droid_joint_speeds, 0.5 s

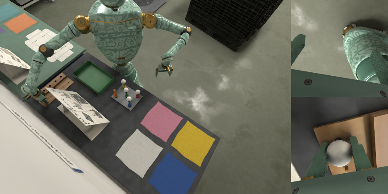R joints 64 65 -90 40 125 -74 38, 398 -663 29, -2 0 -100, -71 -70 2, 35. L joints 28 74 -45 128 95 -99 79, 322 340 100, 0 0 -100, 0 -100 0, 110. Torso joints 367. Base. Camera 1107 8 1227, -46 11 -88, 16 99 4

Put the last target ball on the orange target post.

[0.26, 0.34, 0.03, 0.58, -0.15, -0.25, 0.39, 0.99, 0.00, 0.00, 0.00, 0.00, 0.00, 0.00, 0.00, 0.00, 0.000, 0.000, 0.000, 0.000]
